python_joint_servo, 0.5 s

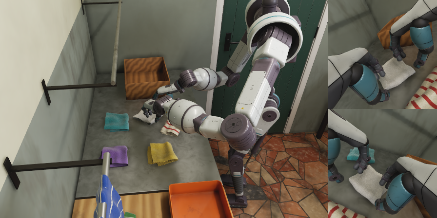R joints 23 6 -50 110 -19 -86 60, 552 129 879, 16 11 -98, 98 -15 15, 40, tips 21 28 153, 30 88 154, 6 89 154. L joints 35 63 -52 109 64 -31 5, 581 239 878, 6 -22 -97, -81 56 -18, 39, tips 21 -28 153, 30 -88 155, 6 -88 154. Torso joints 565. Base. Camera 254 1494 1913, 16 -78 -60, -98 -20 -1
right.servo_j([0.405, 0.110, -0.873, 1.925, -0.333, -1.498, 1.048])
right.gripper.move(0.040)
right.move_thumb(0.021, 0.028, 0.153)
right.move_index(0.030, 0.088, 0.154)
right.move_middle(0.006, 0.089, 0.154)
left.servo_j([0.607, 1.097, -0.908, 1.911, 1.122, -0.547, 0.085])
left.gripper.move(0.039)
left.move_thumb(0.021, -0.028, 0.153)
left.move_index(0.030, -0.088, 0.155)
left.move_middle(0.006, -0.088, 0.154)
torso.move(0.565)
base.move(0.000, 0.000, 0.000)

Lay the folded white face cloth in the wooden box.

right.servo_j([0.388, 0.078, -0.885, 1.860, -0.438, -1.463, 1.135])
right.move_index(0.030, 0.089, 0.154)
left.servo_j([0.660, 1.032, -0.943, 1.823, 1.242, -0.566, -0.066])
